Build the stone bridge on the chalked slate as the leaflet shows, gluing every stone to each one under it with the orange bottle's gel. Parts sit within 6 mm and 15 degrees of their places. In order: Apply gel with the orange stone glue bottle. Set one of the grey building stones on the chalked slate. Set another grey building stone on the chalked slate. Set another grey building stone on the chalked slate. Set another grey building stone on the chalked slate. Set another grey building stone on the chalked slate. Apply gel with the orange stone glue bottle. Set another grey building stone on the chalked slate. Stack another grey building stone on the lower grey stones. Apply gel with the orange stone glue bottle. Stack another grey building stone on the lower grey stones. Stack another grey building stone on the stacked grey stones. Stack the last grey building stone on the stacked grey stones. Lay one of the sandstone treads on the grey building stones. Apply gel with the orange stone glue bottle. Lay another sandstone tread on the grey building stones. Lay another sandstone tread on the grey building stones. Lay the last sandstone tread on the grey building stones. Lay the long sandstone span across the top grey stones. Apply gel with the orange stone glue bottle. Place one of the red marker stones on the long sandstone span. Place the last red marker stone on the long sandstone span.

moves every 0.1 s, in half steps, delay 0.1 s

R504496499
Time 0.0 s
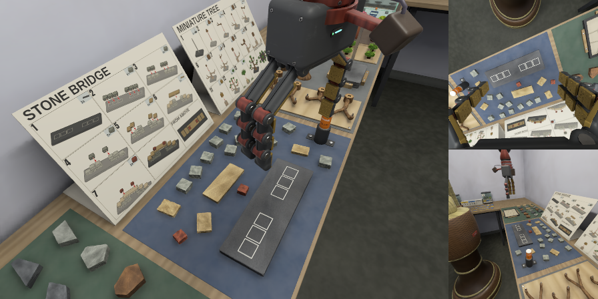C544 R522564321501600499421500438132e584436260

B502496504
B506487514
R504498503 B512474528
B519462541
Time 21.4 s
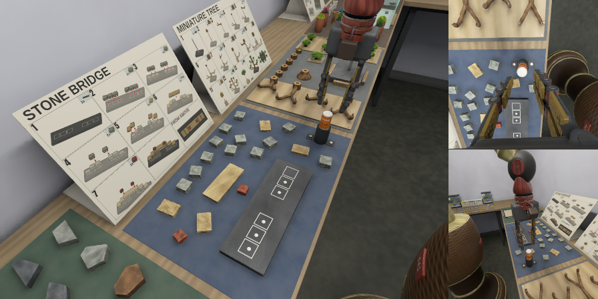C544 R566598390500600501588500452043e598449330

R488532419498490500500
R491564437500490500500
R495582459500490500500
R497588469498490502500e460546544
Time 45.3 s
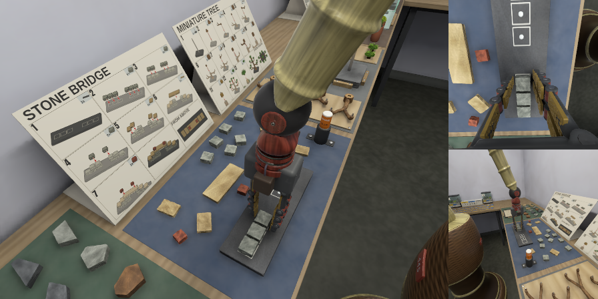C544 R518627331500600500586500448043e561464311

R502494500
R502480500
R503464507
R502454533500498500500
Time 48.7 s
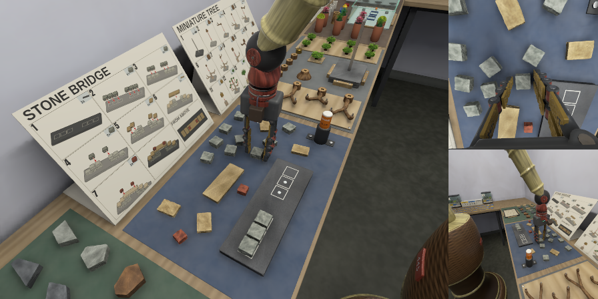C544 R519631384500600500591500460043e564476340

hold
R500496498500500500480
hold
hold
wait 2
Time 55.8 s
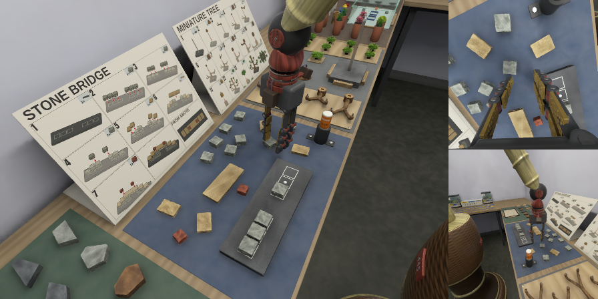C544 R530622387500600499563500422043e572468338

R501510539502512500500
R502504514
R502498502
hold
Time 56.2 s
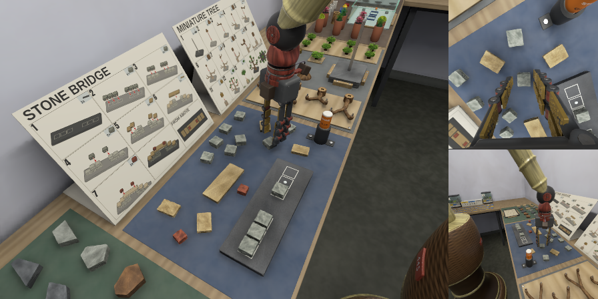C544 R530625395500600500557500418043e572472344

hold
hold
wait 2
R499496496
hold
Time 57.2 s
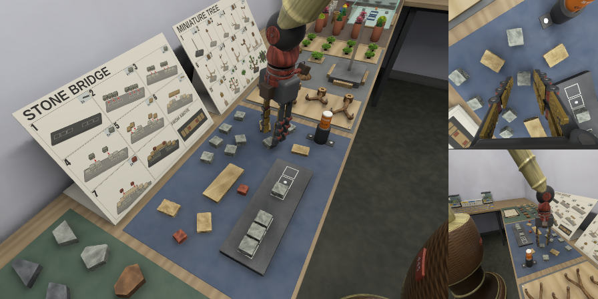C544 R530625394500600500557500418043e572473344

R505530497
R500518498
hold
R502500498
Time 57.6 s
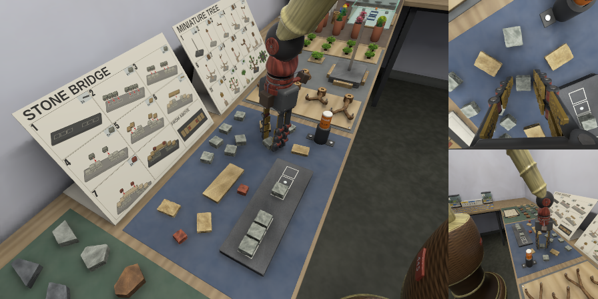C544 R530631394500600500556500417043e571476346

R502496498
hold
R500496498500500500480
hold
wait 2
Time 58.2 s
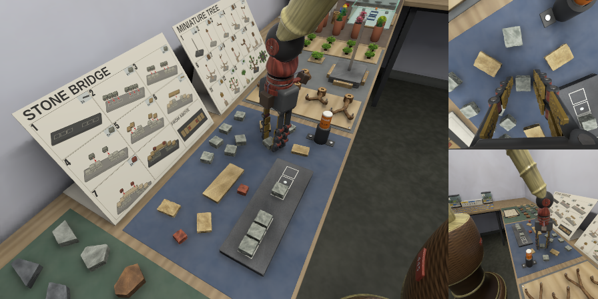C544 R530631394500600500556500417043e571476346

hold
hold
hold
hold
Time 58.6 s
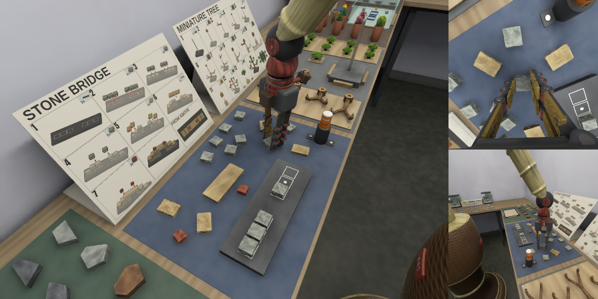C544 R530631394500600500556500417029e571476346

R501494496502500500493
R502480490502498500504
R504462478500492500500
R507452450500482500500
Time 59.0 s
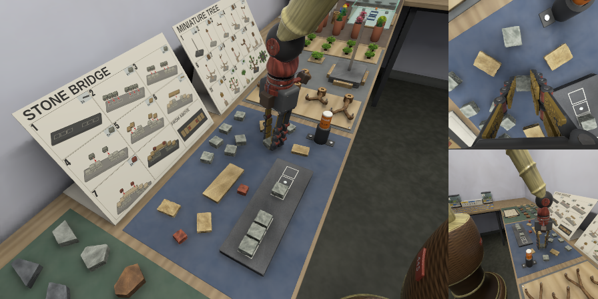C544 R530630393500600500557500418029e571475345

R510454419500472500500
R512466397500466498500
R513476391498466498500
R512488395498468500500
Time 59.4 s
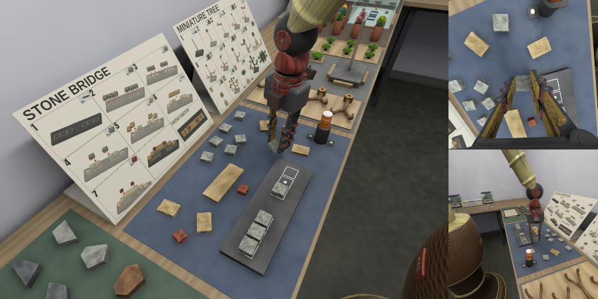C544 R532621376500600501573501431029e574463331

R510492406498470500500
R508502430498478500500
R506508456498486500500
R505508481498492500500
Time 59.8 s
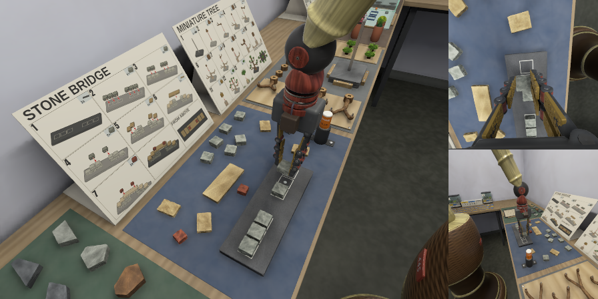C544 R534620360500600501584501445029e574460324

R503502494
hold
hold
hold
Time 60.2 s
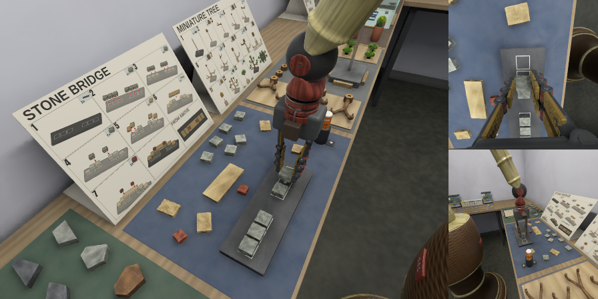C544 R534621357500600500586500448029e574460324

hold
hold
R504498501
hold
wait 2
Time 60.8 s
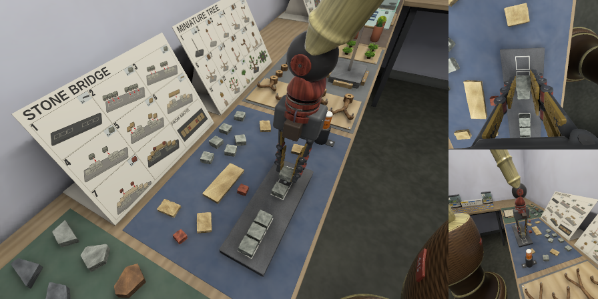C544 R534621358500600500585500448029e574460324

R502508498
R502522498
R502526500
R500520502
R500512500
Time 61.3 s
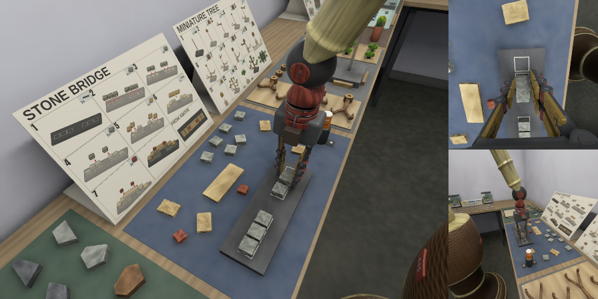C544 R534626358500600500585500448029e571463326

R502508498
R502502498
hold
hold
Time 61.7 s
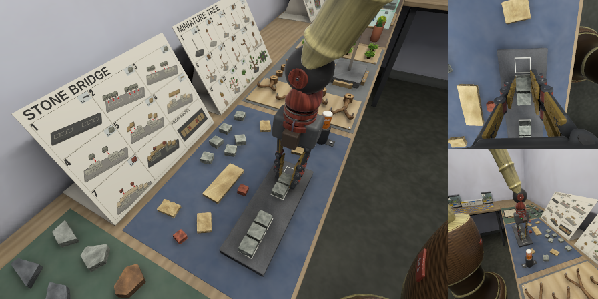C544 R534627357500600500585500448029e571464327

R502500498500500500512
hold
hold
hold
hold
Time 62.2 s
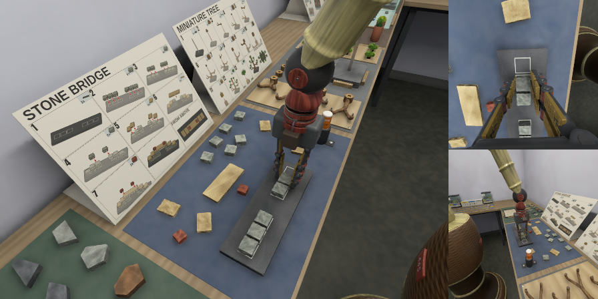C544 R534628357500600500585500448035e571464327

R502498500
hold
hold
R504486503
R509468508
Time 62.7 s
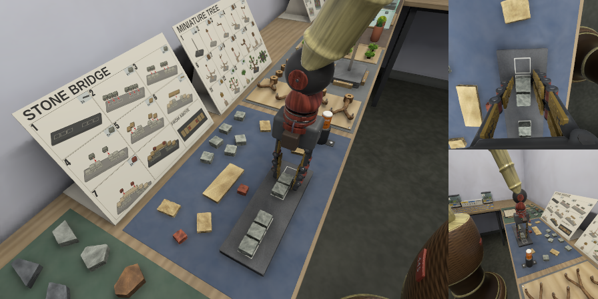C544 R534628357500600500585500448041e571464327

R522448524
R544438548
R559434569
R564436576
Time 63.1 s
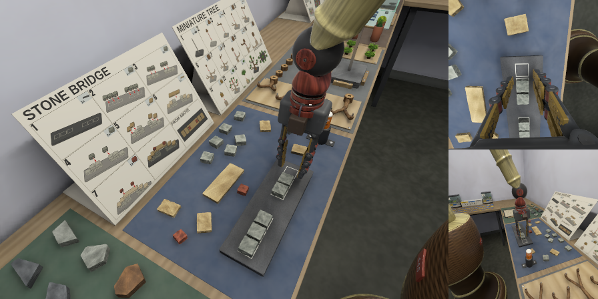C544 R539619363500600500585500448041e577459326

R564436578
R564436578
R564438576
R564438576502500498500
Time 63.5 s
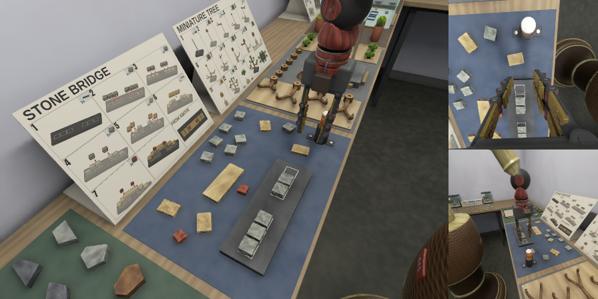C544 R552606378499600499585500448041e590452328

R563458572
R555488567
R540534548
R518572523
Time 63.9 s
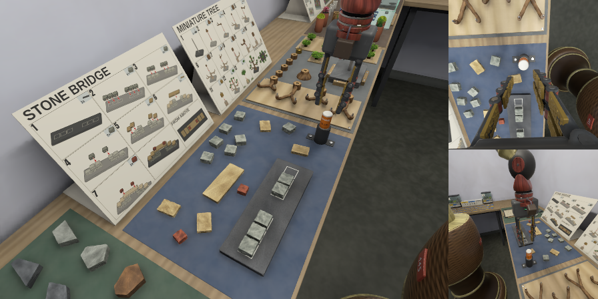C544 R564598394499600500585501448041e597450332

R504584503
R499566496
R501536496
R503514496
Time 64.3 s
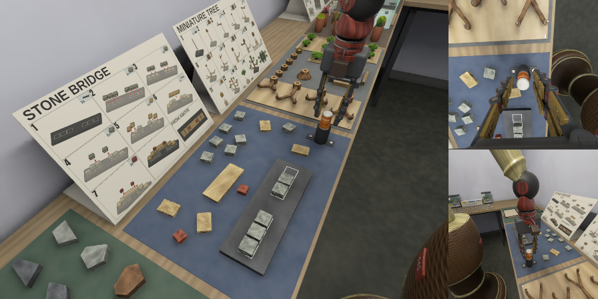C544 R566614397500600500585500448041e594459342

hold
hold
hold
hold
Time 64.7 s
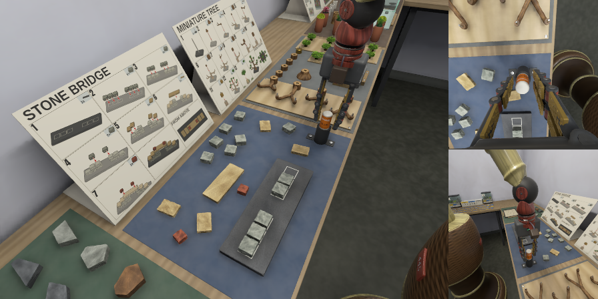C544 R567615397500600500585500448041e594460342

R499496496
hold
R499496496
hold
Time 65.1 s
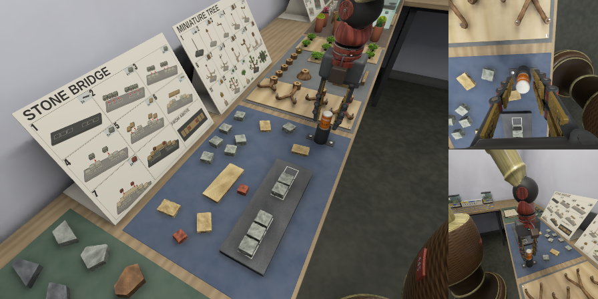C544 R567615397500600500585500448041e594460342

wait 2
R502496498500500500480
hold
R501496496
hold
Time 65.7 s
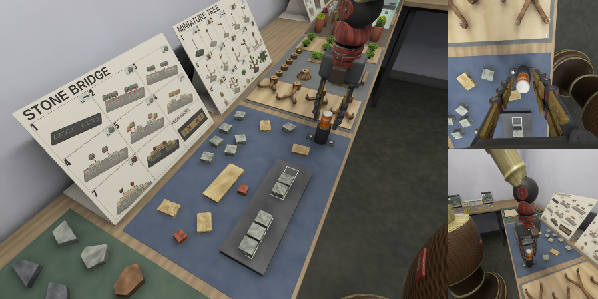C544 R567615397500600500585500448041e594460342

hold
hold
hold
hold
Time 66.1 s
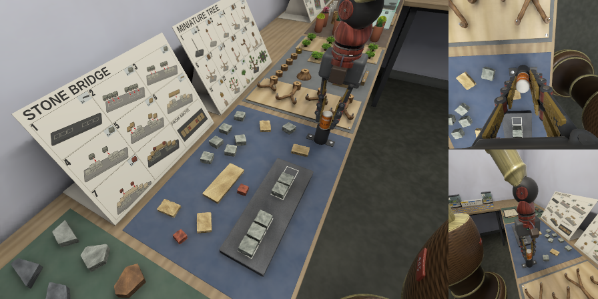C544 R566615396500600500585500448025e594460342

hold
hold
R500486498
R500468498
R500438498
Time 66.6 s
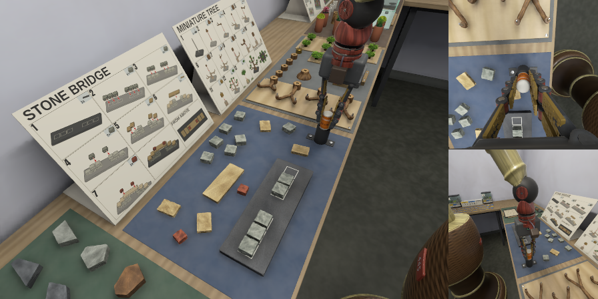C544 R566614397500600500585500448024e594458341

R501410496
R488412478
R467440447
R447474422
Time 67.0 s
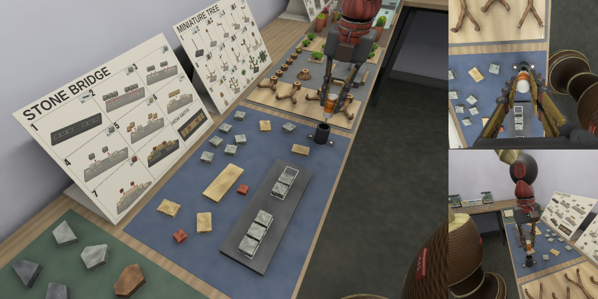C544 R566600395499600501585501448024e598451333

R438496412
R437508410
R439514408
R439512408
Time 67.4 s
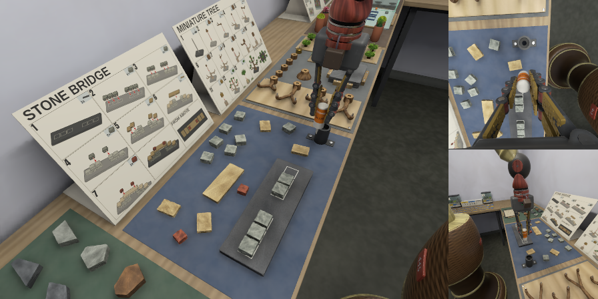C544 R552598376501600501585500448024e592448322

R439510408
R439510408
R437512408
R437512410
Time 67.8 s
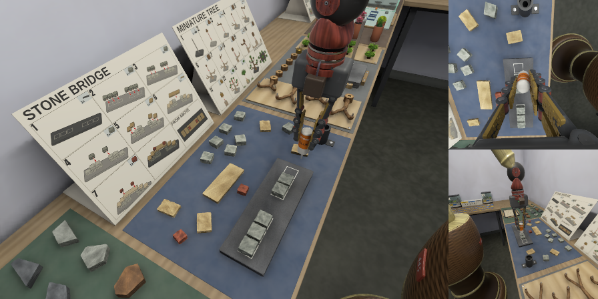C544 R540601360501600501585500448024e587448316

R439512410
R439510410
R439510410
R438512412
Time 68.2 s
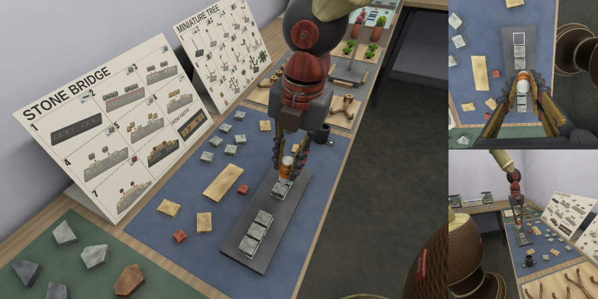C544 R525604339501600501585500448024e577449306

R441512417
R453510431
R469510454
R484508477
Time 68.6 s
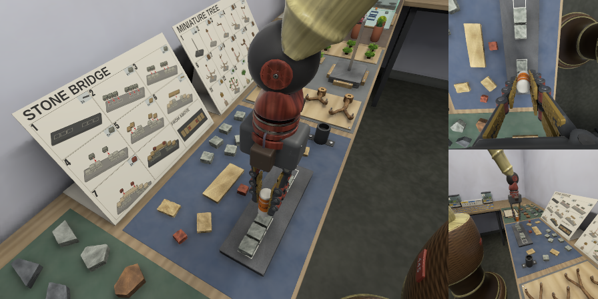C544 R515606325501600502585500448024e572451301

R495502491
R502498498498500502500
hold
hold
